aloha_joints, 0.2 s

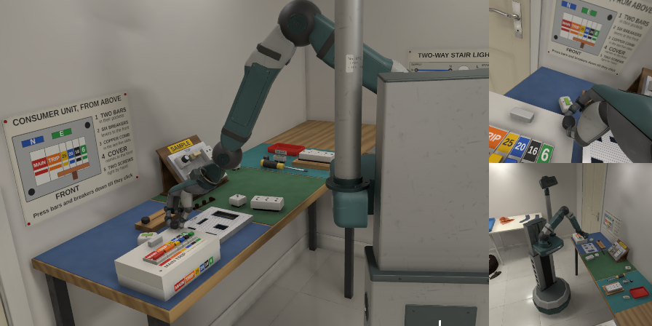R joints -84 45 109 -18 37, 89 604 81, -34 24 -91, 57 82 1, 2, tips 2 37 121, 18 64 126, 7 45 63. Torso joints 689. Base. Camera -953 241 586, 94 15 -31, 14 -99 -6
[-1.467, 0.786, 1.902, -0.310, 0.645, 0.03, 0.002, 0.037, 0.121, 0.018, 0.064, 0.126, 0.007, 0.045, 0.063, 0.689, 0.000, 0.000, 0.000]

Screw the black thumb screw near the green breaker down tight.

[-1.456, 0.790, 1.920, -0.352, 0.714, 0.00, 0.027, 0.079, 0.094, 0.026, 0.016, 0.094, 0.007, 0.045, 0.063, 0.689, 0.000, 0.000, -0.001]
